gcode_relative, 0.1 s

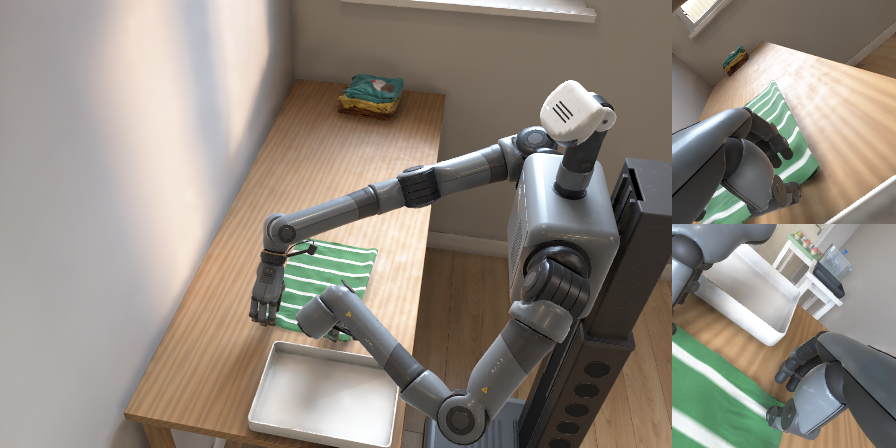R 674 104 34, 3 3 -100, 8 100 3, 28, tips 17 25 123, 26 69 125, 6 69 124, -15 69 121. L 507 121 34, -1 -10 -99, 6 99 -10, 28, tips 17 -25 123, 26 -69 124, 6 -69 124, -15 -69 121. Base. Camera 347 1043 1208, 13 -74 -66, -98 -18 1

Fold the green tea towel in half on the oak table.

T1 G91 G1 X0.0 Y0.0 Z0.0 A0.0 B0.0 C0.0 S28.2
